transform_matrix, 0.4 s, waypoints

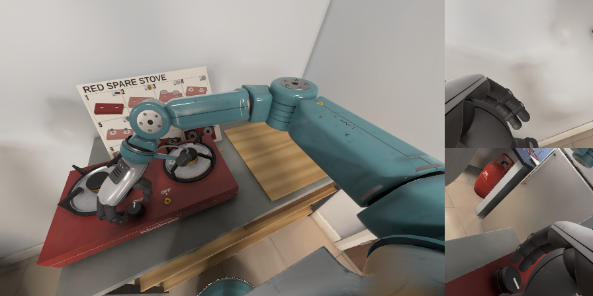R 395 104 927, 3 9 -99, -44 89 7, 43, tips 15 19 124, 24 77 125, 6 76 126. L 544 522 1007, 0 0 -100, -95 -31 0, 22, tips 15 -28 124, 23 -65 125, 7 -65 125. Base. Head -23 46. Camera 179 -31 1276, 64 -27 -72, -39 -92 0
right matrix: -0.897 -0.440 0.032 0.395 -0.436 0.895 0.095 0.104 -0.070 0.071 -0.995 0.927; gripper: 0.043; thumb: 0.015 0.019 0.124; index: 0.024 0.077 0.125; middle: 0.006 0.076 0.126
left matrix: 0.306 -0.952 0.003 0.544 -0.952 -0.306 -0.002 0.522 0.003 -0.003 -1.000 1.007; gripper: 0.022; thumb: 0.015 -0.028 0.124; index: 0.023 -0.065 0.125; middle: 0.007 -0.065 0.125
base: 0.000 0.000 0.000
head: -0.398 0.799

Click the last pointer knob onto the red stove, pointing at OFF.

right matrix: -0.897 -0.441 0.032 0.398 -0.436 0.895 0.095 0.060 -0.070 0.071 -0.995 0.955; gripper: 0.041; thumb: 0.015 0.018 0.124; index: 0.024 0.076 0.125; middle: 0.006 0.075 0.126
left thumb: 0.016 -0.029 0.124; index: 0.023 -0.066 0.125
head: -0.396 0.800
